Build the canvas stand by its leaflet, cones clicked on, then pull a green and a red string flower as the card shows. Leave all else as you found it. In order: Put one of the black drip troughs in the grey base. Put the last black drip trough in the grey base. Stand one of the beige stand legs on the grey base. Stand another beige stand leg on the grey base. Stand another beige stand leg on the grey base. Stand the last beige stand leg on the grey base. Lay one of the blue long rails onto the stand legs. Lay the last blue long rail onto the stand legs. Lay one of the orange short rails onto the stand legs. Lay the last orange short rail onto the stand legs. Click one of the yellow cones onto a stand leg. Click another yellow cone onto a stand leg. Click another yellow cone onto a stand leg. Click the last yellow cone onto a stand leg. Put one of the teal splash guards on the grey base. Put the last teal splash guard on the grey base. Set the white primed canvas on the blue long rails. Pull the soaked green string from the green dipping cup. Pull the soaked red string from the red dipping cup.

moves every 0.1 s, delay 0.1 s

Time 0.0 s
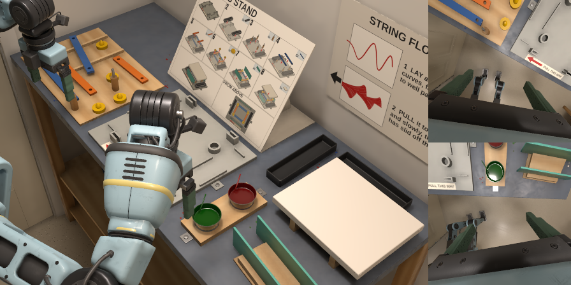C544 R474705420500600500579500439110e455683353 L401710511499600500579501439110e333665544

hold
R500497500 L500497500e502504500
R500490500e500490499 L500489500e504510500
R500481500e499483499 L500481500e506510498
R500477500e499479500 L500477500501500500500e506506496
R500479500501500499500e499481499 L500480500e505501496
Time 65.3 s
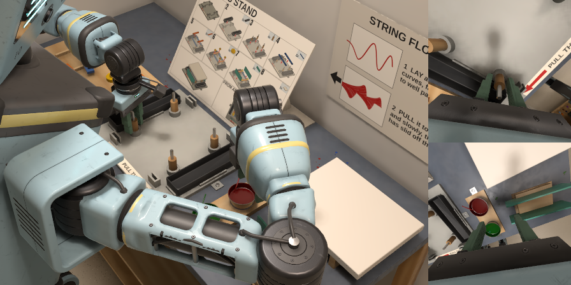C544 R516717439500600500544500410062e524670362 L446744514499600501445500417032e384684560

L500465501
L499454502e500473504
L493457512500501500509
L484472528500505500500
L477488541499507501500
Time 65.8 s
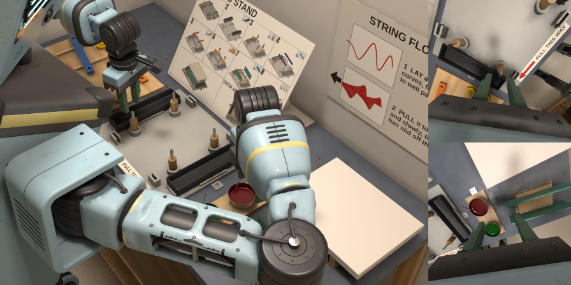C544 R516717439500600500544500410062e524670362 L445725516499600501444500417041e383674562

L474499546500508501500
L474503547500508500500
L474504547500508500500e454498503
L474504547500509500500e458497500
L473504547501509500500e461497498
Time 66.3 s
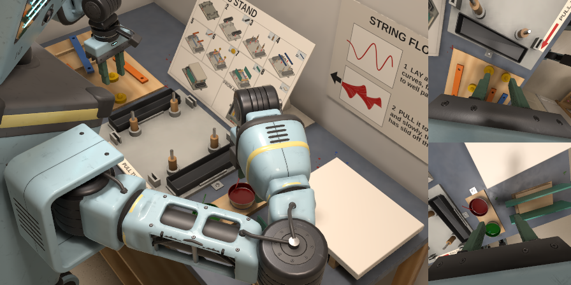C544 R516717439500600500544500410062e524670362 L431723541499600500433499426041e359672565

L473505548501508500500
L474504547501508501500
L474504547500509501500
L474504547500509500500
L474504547501508500500
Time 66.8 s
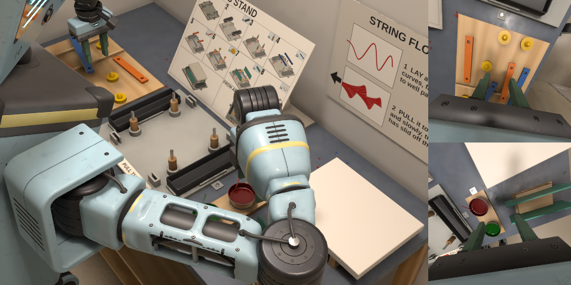C544 R516717439500600500544500410062e524669362 L416725567498600500421499438041e340672564

L474504547501508500500
L474504547501508500500e487498496
L474504546501508500500e493496498
L475507544500508500500
L479513538500508500500
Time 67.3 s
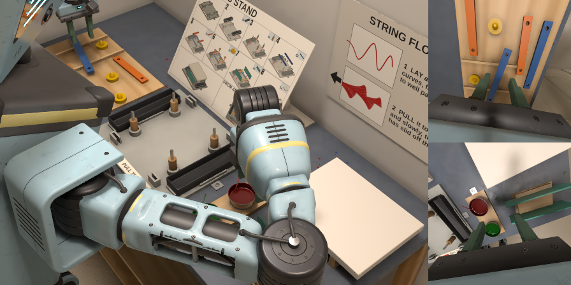C544 R516717439500600500544500410062e524669362 L402727593499600501413499451041e332671561

L485518527501506500500
L493520513
L498516504
L500507501
hold
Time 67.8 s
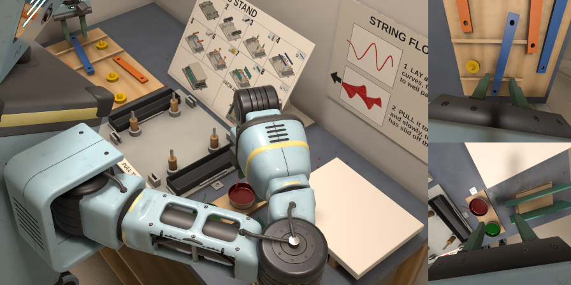C544 R516717439500600500544500410062e524669362 L395736605499600501409500458041e332674561

hold
hold
L501511500
L501521500
L501524499
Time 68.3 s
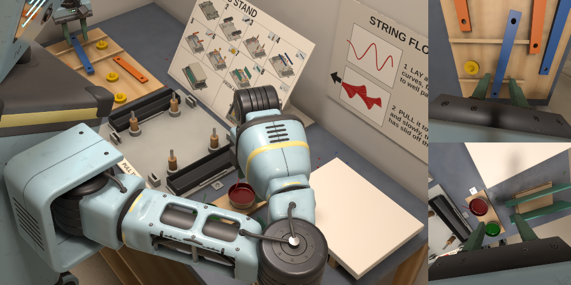C544 R516717439500600500544500410062e524669362 L395741605499600501409500458041e333676561

L500520499500499500500
L500512500
hold
hold
L500499500500500500472
hold
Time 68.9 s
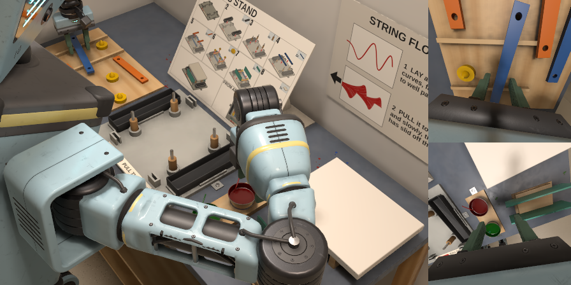C544 R516717439500600500544500410062e524669362 L395747605499600501410500457041e333678561

L500500500
hold
hold
hold
L500498499
L502488498
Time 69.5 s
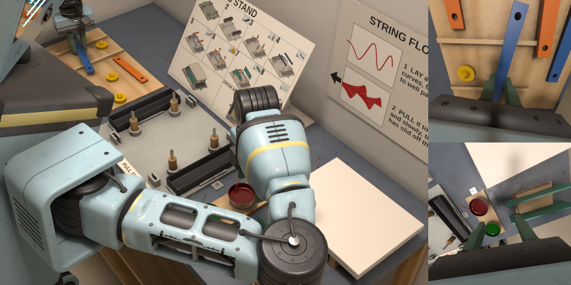C544 R516717439500600500544500410062e524669362 L395746605499600501410500457021e333677561

L506477494
L517475483500499500500e503491502
L528480472500498500500e510493504
L535486466499498500500e516498505
L537491464499498500500e518498505
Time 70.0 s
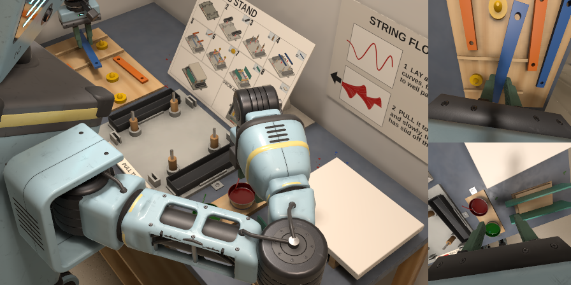C544 R516717439500600500544500410062e524669362 L404736596499600501410500456021e335674562

L537493464500497500500
L537492463500497500500
L536492463499498500500
L537492464499498500500
L537493464500497500500
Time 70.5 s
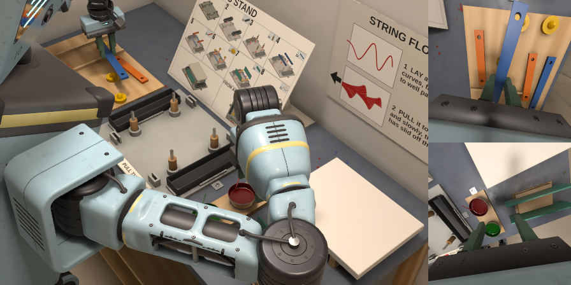C544 R516717439500600500544500410062e524669362 L425732576499600501413499452021e347674565

L537493464500497500500e534499501
L537492463500498499500e536496500
L537492464500498499500
L536493463499498500500
L537492464499497500500
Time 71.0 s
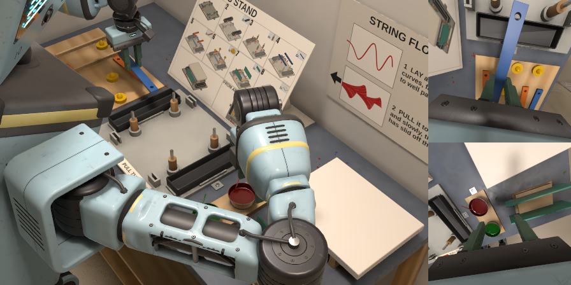C544 R516717439500600500544500410062e524670362 L445728556499600501415500447021e367674565

L536493464500497500500
L537492463500498499500e543495488
L537492464500498499500e541494486
L536493464500497500500e541496483
L536493464e541497480
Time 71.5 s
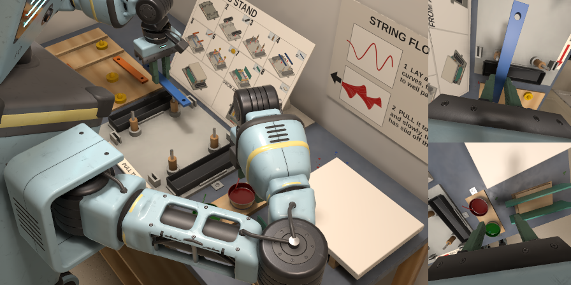C544 R516717439500600500544500410062e524669362 L465723536499600501418500443021e390673559

L535494466500498500500e539497478
L528502472500498499500e530500481
L520510480500498499500
L511515489
L505517495
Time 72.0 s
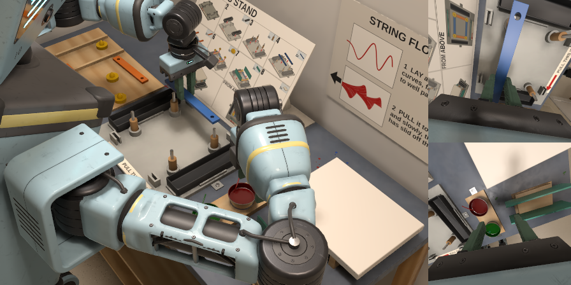C544 R516717439500600500544500410062e524669362 L480724520499600501420500440021e408672549

L502511499
L500503500
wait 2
L499501500
L498502500
L499503500
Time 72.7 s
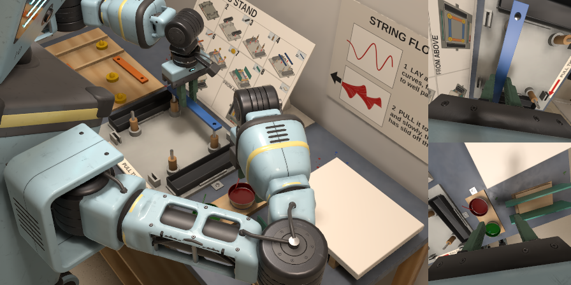C544 R516717439500600500544500410062e524669362 L481728520499600501420500440021e409675548

L500503500
L500504500
L500505500
L500507500
L500508500
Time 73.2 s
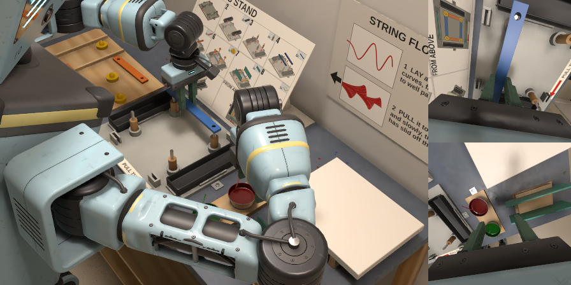C544 R516717439500600500544500410062e524669362 L480730520499600501420500440021e409676548

L500509500
L500510500
L500510500
L500509500
L500505500
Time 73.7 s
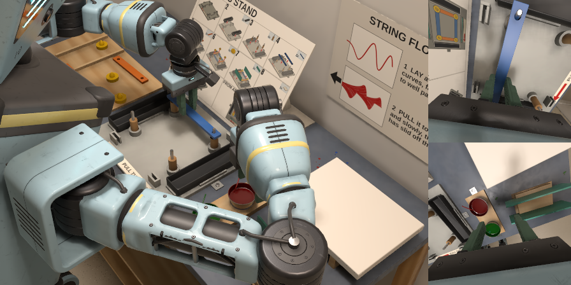C544 R516717439500600500544500410062e524669362 L480736520499600501420500440021e409679547

L500502500
L500501500499500500500
hold
L500501500500500500513
hold
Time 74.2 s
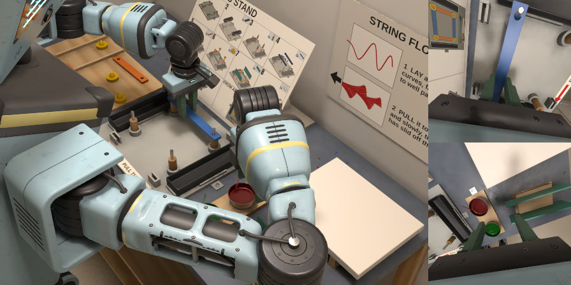C544 R516717439500600500544500410062e524669362 L480737520499600501420499440021e409680547

hold
hold
L499498500
L498487501
L496475503500500500506
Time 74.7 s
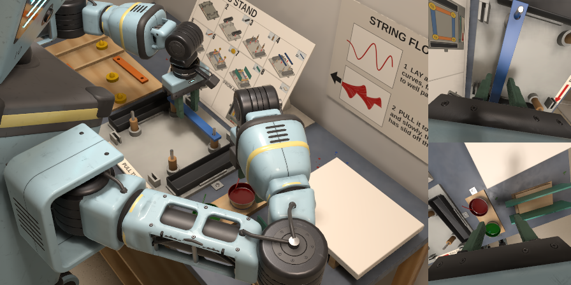C544 R516717439500600500544500410062e524669362 L480735520499600501420500440034e409679548

L484470509e485481513
L470473516
L460485522
L456497524
L454503525
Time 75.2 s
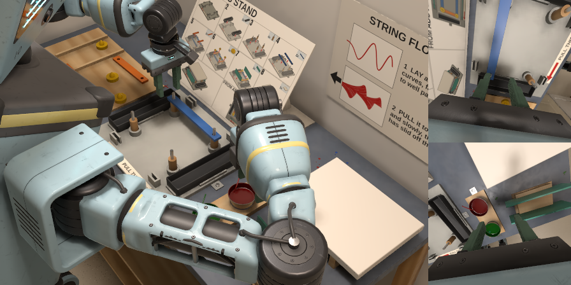C544 R516717439500600500544500410062e524669362 L463724529499600501420500440040e392674558

L454504525
L454504525
L454504525e449498511
L455504525500501500500e450498507
L455503525e448497504
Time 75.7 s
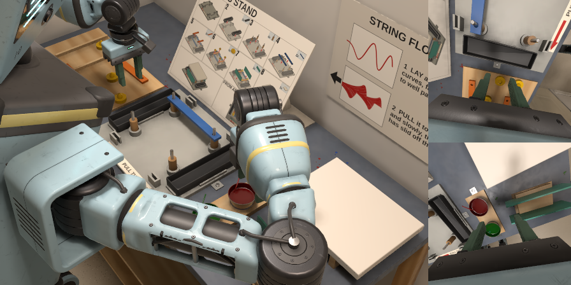C544 R516717439500600500544500410062e524669362 L441726542499600501420500440040e370674564

L454504525
L454504525
L455504525
L455504525
L454504525
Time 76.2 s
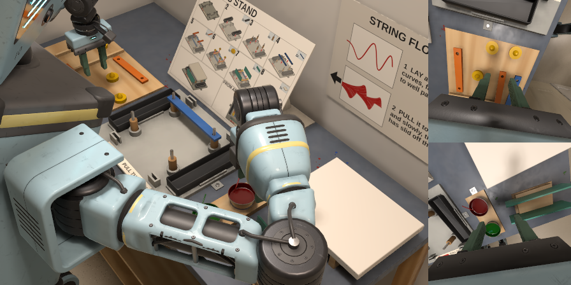C544 R516717439500600500544500410062e524670362 L415728555500600501420500441040e341674564

L454503525
L454503525
L455505525
L460511522
L469516517
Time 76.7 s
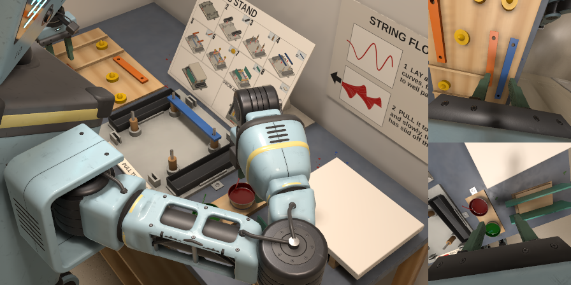C544 R516717439500600500544500410062e524670362 L388732570500600500420500441040e313671553

L481519510
L492518504
L498512501
hold
L501500500
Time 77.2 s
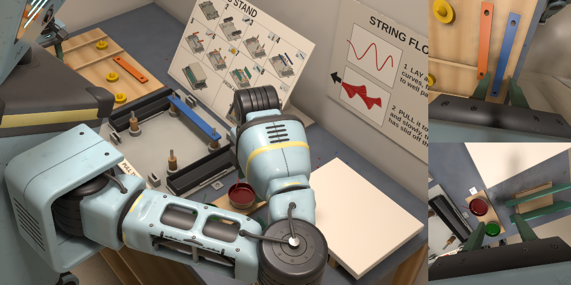C544 R516717439500600500544500410062e524670362 L383739573499600500420500441040e310671551

hold
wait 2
L500510500
L500520500
L500522500
L499519500
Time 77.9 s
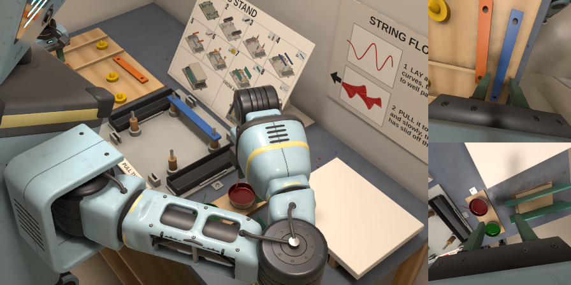C544 R516717439500600500544500410062e524670362 L383746573499600500420500441040e311673551

L499511500
hold
hold
L500499500500501500472
hold
L500500500
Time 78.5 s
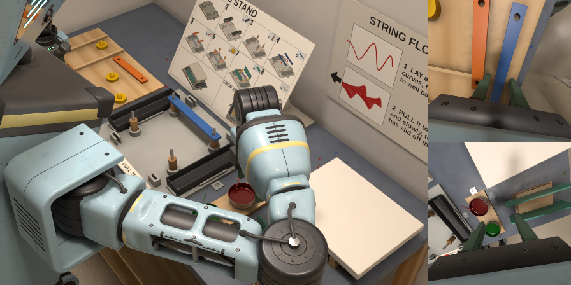C544 R516717439500600500544500410062e524670362 L383748573499600500419500441040e312673551

hold
hold
hold
hold
hold
L501498500
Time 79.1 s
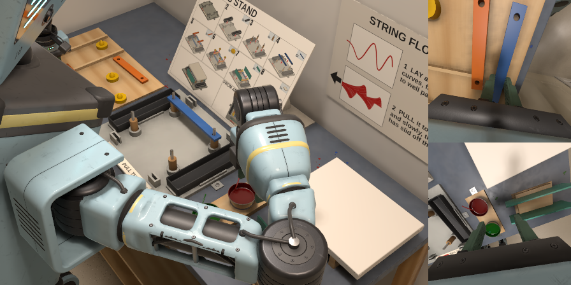C544 R516717439500600500544500410062e524670362 L383748573500600500419500441021e312673551

L503487498
L507475493
L518474482e508494506
L530479471e520498512
L536484465
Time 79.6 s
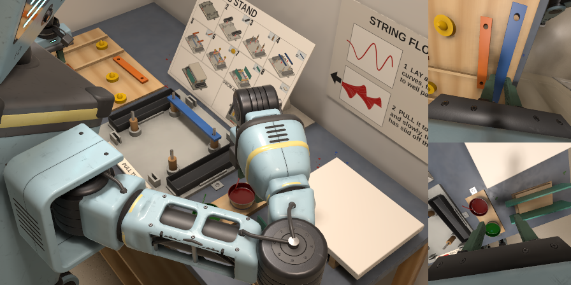C544 R516717439500600500544500410062e524669362 L389739567500600501419500441021e313672552

L537489463
L538490463500499500500
L538490463
L538490463e544502515
L538490463499500500500e550501512
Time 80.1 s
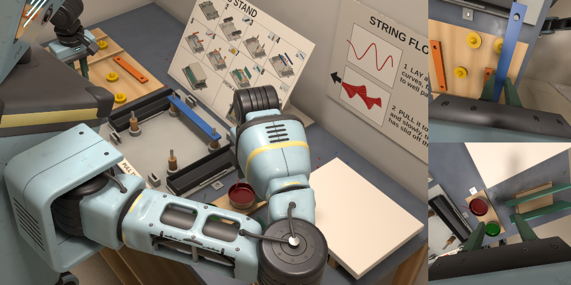C544 R516717439500600500544500410062e524669362 L410732547499600501420500440021e332675561

L538490462e552501509
L538490463e555500505
L538490463e555500502
L538490462e556499498
L538490463
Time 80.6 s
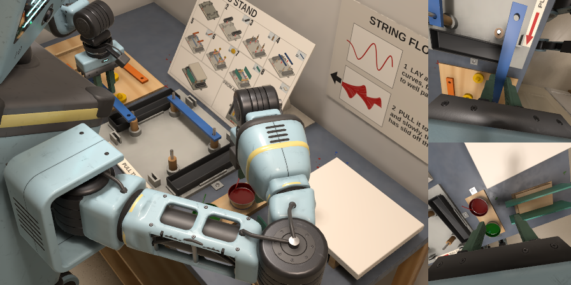C544 R516717439500600500544500410062e524669362 L431727526499600501420499440021e362675565

L538490463
L538489463499500499500
L536491464
L531499470
L523507478e529501485
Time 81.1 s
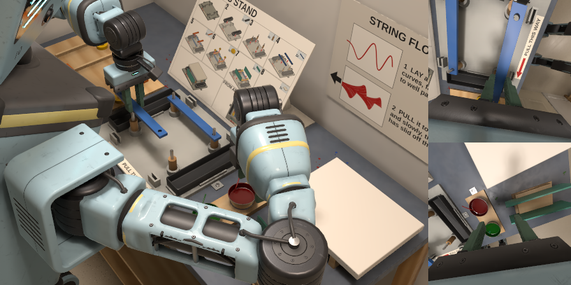C544 R516717439500600500544500410062e524669362 L451722506499600500420499440021e392674558

L513514487
L506516495
L501511499
L500503500
hold
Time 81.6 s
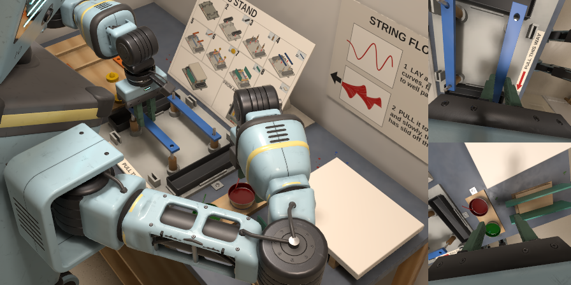C544 R516717439500600500544500410062e524669362 L456728501499600500420500440021e400676554

hold
L499502500501499500500
L498503500
L499504499501500500500
L500504500
L500504500
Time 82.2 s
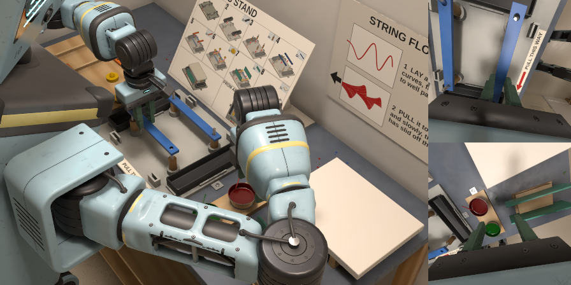C544 R516717439500600500544500410062e524669362 L456729501499600502420501440021e400677554

L500505500
L500507500
L500509500
L500510500
L500510501
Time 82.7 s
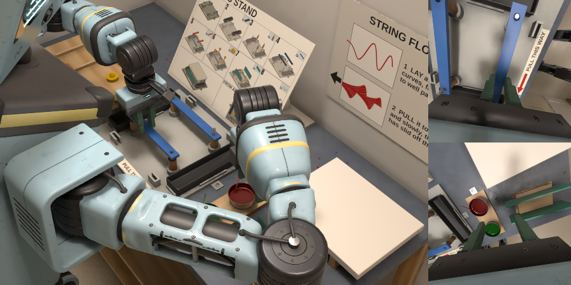C544 R516717439500600500544500410062e524669362 L456733501499600502420501440021e400680553

L500509500
L500509500
hold
hold
L500504500
hold
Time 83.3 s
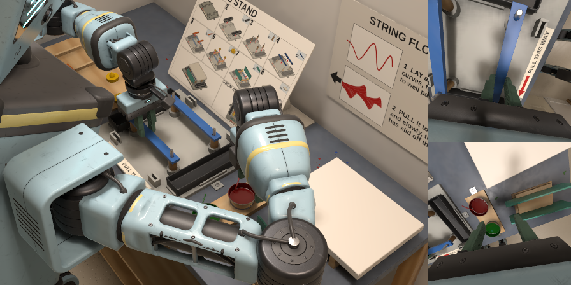C544 R516717439500600500544500410062e524669362 L456736501500600502420501440021e400681553

L500504500500500500513
hold
hold
hold
L500497501
L500487502
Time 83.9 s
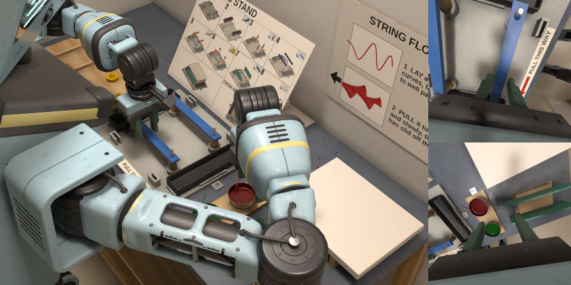C544 R516717439500600500544500410062e524669362 L456737501499600502420501440034e400682553

L498476506500500500506
L494476522
L490483538500499500500
L488491547e465490517
L488497550e464493515
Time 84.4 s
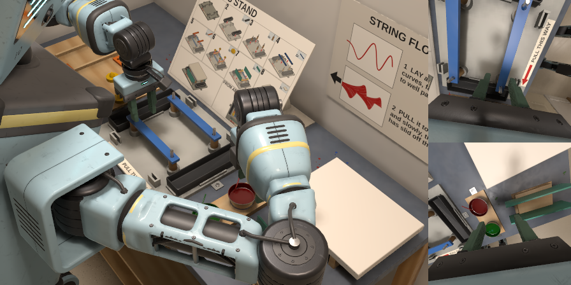C544 R516717439500600500544500410062e524669362 L453727513500600502421501439040e389675559

L488499551500499500500e465496512
L488500550e468498509
L488500551e470499507
L487500551500499500500e473498505
L487500551e474497504
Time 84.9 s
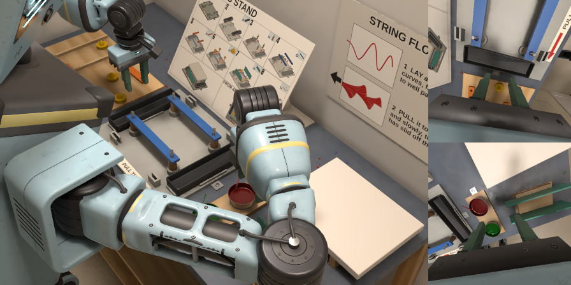C544 R516717439500600500544500410062e524669362 L447727538500600501421500439040e374674564

L488500550501499500500e478497503
L488500550e482498502
L488500551500499500500e484499501
L488503549500499499500e488499501
L489508545
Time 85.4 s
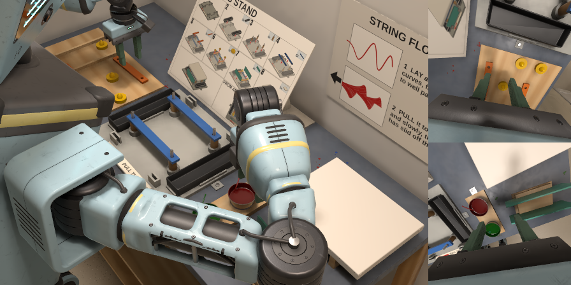C544 R516717439500600500544500410062e524669362 L440727566500600501422500437040e363673565

L491516535501499500500
L495523523
L497525511
L499520504
L500511501
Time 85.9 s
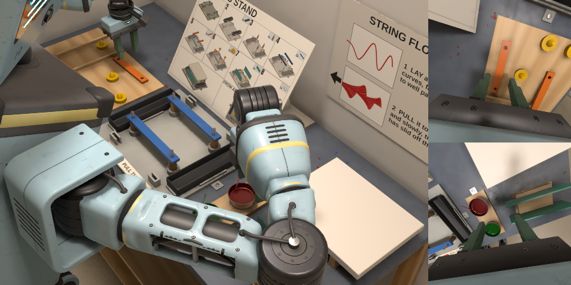C544 R516717439500600500544500410062e524670362 L436736583500600501423501436040e360676565

hold
hold
hold
L500511500
L500521500
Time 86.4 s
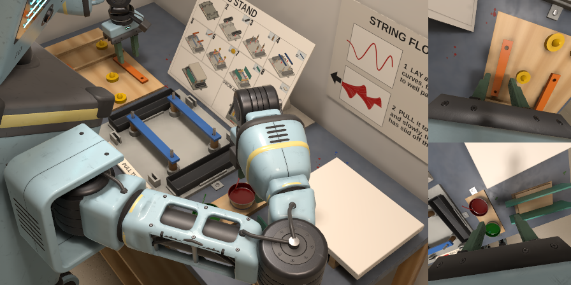C544 R516717439500600500544500410062e524669362 L436739583500600501423501436040e360678565

L500523500
L500519501
L500511501
L500504500
hold
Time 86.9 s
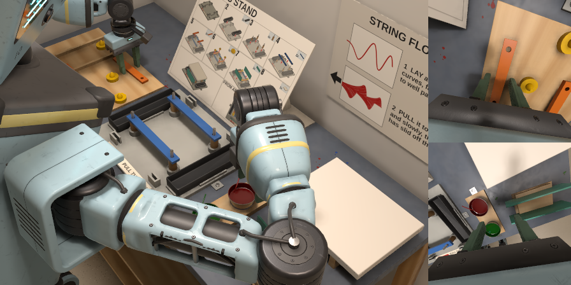C544 R516717439500600500544500410062e524670362 L436749583500600501423501436040e361682564

L500500500500500500472
hold
hold
hold
L500498499
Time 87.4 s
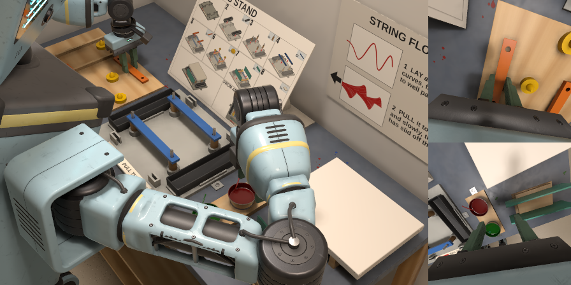C544 R516717439500600500544500410062e524670362 L436749583500600501423501436021e361682564

L500486499
L501472497500499500500e499486502
L505463490500498500500e501482502
L509461482500496500500e505483502
L512470476499490500500
